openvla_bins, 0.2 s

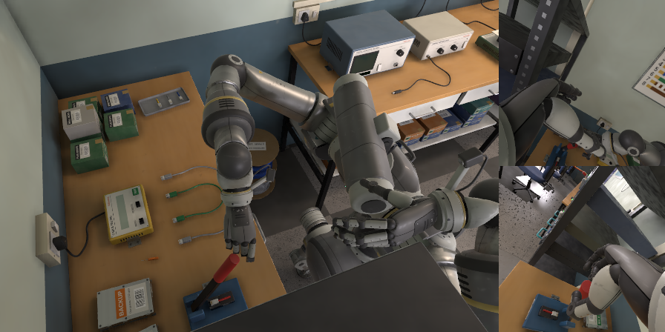R -6 179 758, 0 69 73, 15 72 -68, 24, tips 13 13 90, 13 64 91, 5 36 62, -8 34 56, -18 33 50. L 161 57 535, -79 -25 56, 58 -59 56, 81, tips 13 10 103, 18 -89 104, 3 -89 105, -11 -90 102, -24 -88 86. Camera 1004, 1 -61 -79

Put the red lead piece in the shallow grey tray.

140 136 156 132 121 122 67 128 129 128 129 126 128 128 129 128 128 128 127 128 128 128 128 128 128 128 128 128 255 128 128 128 128 128 128 128 128 128 128 128 128 128 128 128
